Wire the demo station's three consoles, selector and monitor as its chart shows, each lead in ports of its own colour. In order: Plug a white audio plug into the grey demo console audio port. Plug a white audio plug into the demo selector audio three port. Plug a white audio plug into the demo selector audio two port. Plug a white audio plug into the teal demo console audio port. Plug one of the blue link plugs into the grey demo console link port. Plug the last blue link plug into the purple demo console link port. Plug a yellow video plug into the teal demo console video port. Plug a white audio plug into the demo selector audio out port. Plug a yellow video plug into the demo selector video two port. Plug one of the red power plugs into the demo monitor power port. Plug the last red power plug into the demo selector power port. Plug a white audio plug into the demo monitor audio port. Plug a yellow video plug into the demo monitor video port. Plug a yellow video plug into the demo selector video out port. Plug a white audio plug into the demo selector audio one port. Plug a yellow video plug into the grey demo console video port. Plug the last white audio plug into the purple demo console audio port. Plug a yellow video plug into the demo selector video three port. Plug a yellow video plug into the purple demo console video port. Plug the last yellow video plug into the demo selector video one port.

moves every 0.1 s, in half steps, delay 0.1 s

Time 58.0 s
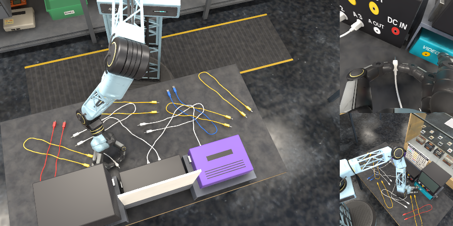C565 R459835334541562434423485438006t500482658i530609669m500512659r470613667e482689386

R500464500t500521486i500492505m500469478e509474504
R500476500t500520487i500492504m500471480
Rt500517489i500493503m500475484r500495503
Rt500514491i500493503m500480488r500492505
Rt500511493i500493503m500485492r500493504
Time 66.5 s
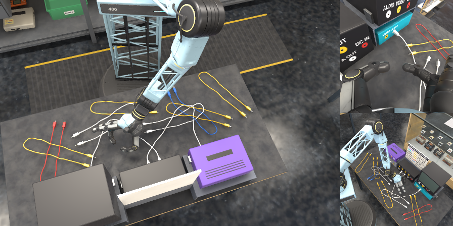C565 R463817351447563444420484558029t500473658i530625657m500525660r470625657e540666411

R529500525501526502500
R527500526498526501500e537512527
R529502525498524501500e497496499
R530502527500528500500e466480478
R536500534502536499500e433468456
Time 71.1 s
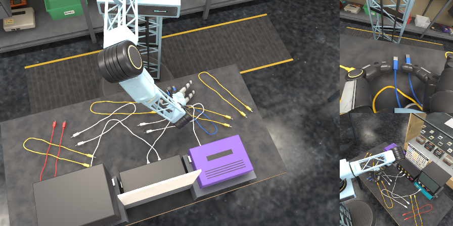C565 R523838431484562577594486532018t500478658i530625657m500519660r470625657e476694385

Rt500503500m500495500
R501504502t500504500m500495500
Rt500504500m500495500
Rt500501500m500499500
Rt500505496i500497503m500490494r500497503
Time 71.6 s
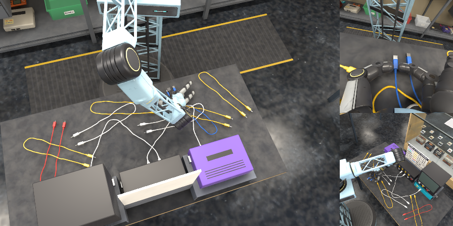C565 R523839431484562577594486532009t500482659i530625657m500513660r470625657e475697385

Rt500512491i500493506m500479486r500493506
Rt500518487i500493506m500471478
R499500503t500518488i500492506r500492506
R501492502t500520487i500492506m500470478r500492506e486506496
R501484502t500522486i500492506m500468477r500492506e477504500
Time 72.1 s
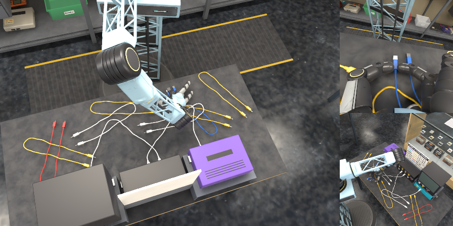C565 R523839431484562577594485532006t500483657i530616664m500512659r470617663e475697385

R498474501i500492505r500492505e465504500
R499468503t500519488i500492505m500472480r500492505e456504500
R498462501t500515490i500492505m500476484r500492505e454502501
R499466503t500512492i500492505m500481488r500492505e457506502
R500478500t500511493i500492505m500482489r500492505
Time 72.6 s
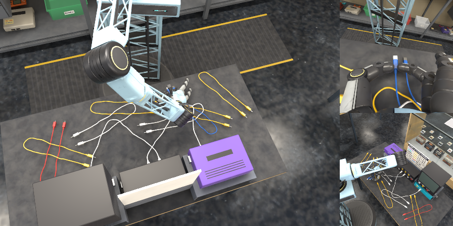C565 R523831431484562576594486532006t500483658i530605672m500512660r470605671e465696385

R499494503i500494503r500492504
Ri500497501r500496502
hold
R503498501t500513492i500499500m500480487r500498500
R512492493499498498500i500498501
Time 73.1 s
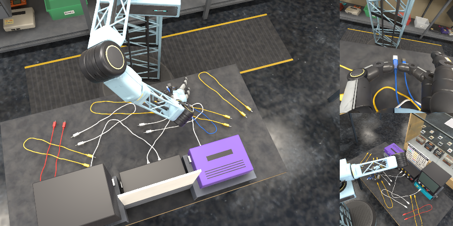C565 R523829431484562577594486532006t500483658i530597675m500512660r470597676e462695385

R524486481499492498500i500497501m500479487e518508499
R543488466500472500500t500514491m500478486r500499500e561524497
R560494456500452500500t500515490m500476484e613530499
R567500456498438501500t500517489m500474482e645524506
R564502458497434502500t500520486m500470477
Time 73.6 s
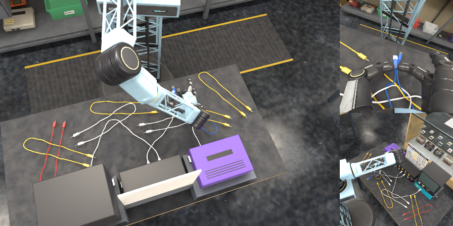C565 R532827422466562570583484554006t500483658i530594676m500512660r470594676e474697385

R557500462497430502500t500521485m500468475
R553504467498428501500t500522485m500467475
R551502468496428500500
R547502470496428500500
R546500471496428500500
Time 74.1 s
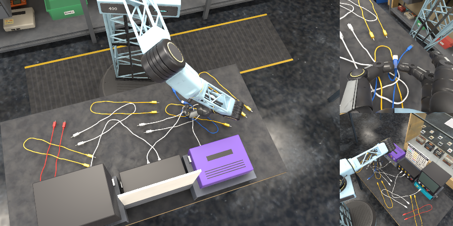C565 R546826411431563536535486592005t500483658i530594676m500512660r470594676e510699391

R544502472497428499500
R544502472496426498500
R540502474496426498500e561484534
R540500474496428498500
R539502472496428498500
